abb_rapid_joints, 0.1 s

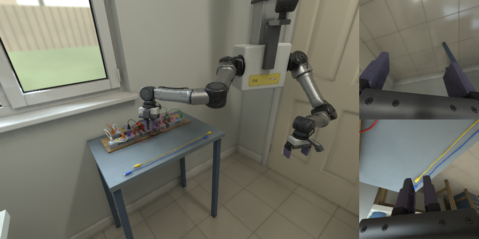R joints 79 24 93 91 -66 -92 85, 294 -743 944, 22 -11 -97, 33 94 -3, 17. L joints 40 13 -62 95 41 -102 64, 449 8 766, 0 0 -100, 0 -100 0, 94. Torso joints 313. Base. Camera 1133 -692 1371, -90 12 -43, 15 99 -5
T_ROB_R: MoveAbsJ [78.7,24.0,92.5,90.5,-65.6,-91.6,85.2], vmax, fine, tool0;
T_ROB_R: g_MoveTo 16.9;
T_ROB_L: MoveAbsJ [39.6,12.7,-62.3,94.7,41.1,-102.0,64.0], vmax, fine, tool0;
T_ROB_L: g_MoveTo 94.0;
Set_torso [313.0];
Set_base [0.0,0.0,0.0];

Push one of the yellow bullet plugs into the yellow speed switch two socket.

T_ROB_R: MoveAbsJ [82.4,21.8,98.1,95.3,-52.7,-85.2,87.7], vmax, fine, tool0;
T_ROB_L: MoveAbsJ [39.6,12.8,-62.3,94.7,41.1,-102.0,63.9], vmax, fine, tool0;
Set_base [-0.1,-0.1,0.0];
